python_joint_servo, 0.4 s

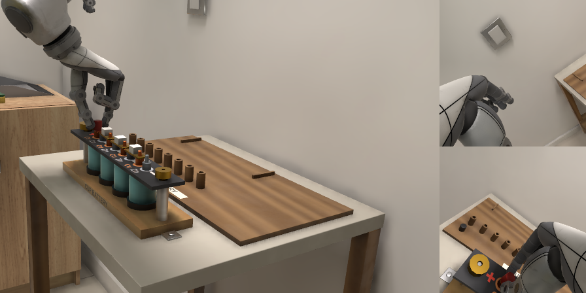R joints 121 44 -95 123 -103 74 -71, 473 -10 112, 3 0 -100, 100 -1 3, 4, tips 16 35 134, 17 63 136, 7 49 68, -11 46 60. L joints 78 90 -36 125 91 -92 57, 540 343 305, 0 0 -100, -100 0 0, 104, tips 9 10 133, 25 -112 135, 6 -113 135, -11 -113 131. Torso joints 586. Base. Camera 111 -868 343, 58 76 -28, 81 -59 7
right.servo_j([2.119, 0.772, -1.658, 2.152, -1.801, 1.290, -1.244])
right.gripper.move(0.004)
right.move_thumb(0.016, 0.035, 0.134)
right.move_index(0.017, 0.063, 0.136)
right.move_middle(0.007, 0.049, 0.068)
right.move_ring(-0.011, 0.046, 0.060)
left.servo_j([1.355, 1.571, -0.623, 2.186, 1.596, -1.602, 0.988])
left.gripper.move(0.104)
left.move_thumb(0.009, 0.010, 0.133)
left.move_index(0.025, -0.112, 0.135)
left.move_middle(0.006, -0.113, 0.135)
left.move_ring(-0.011, -0.113, 0.131)
torso.move(0.586)
base.move(0.000, 0.000, 0.000)

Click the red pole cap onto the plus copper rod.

right.servo_j([2.119, 0.772, -1.658, 2.153, -1.802, 1.290, -1.243])
right.gripper.move(0.007)
right.move_thumb(0.016, 0.033, 0.134)
right.move_index(0.017, 0.065, 0.136)
right.move_middle(0.007, 0.048, 0.068)
right.move_ring(-0.011, 0.045, 0.061)
